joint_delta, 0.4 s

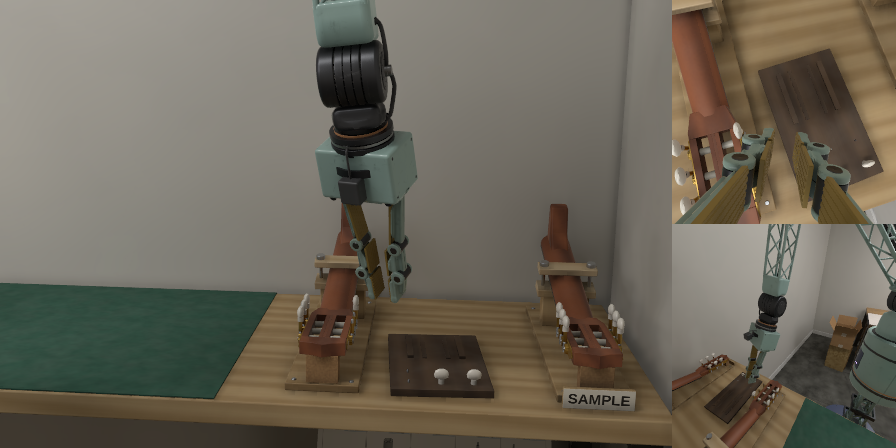R joints -35 46 126 -50 -13 20, 573 460 145, 13 31 -94, 92 -40 0, 24. Torso joints 332. Camera 632 -880 513, -10 97 -20, 99 10 1

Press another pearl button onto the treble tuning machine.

R504501500860517347500
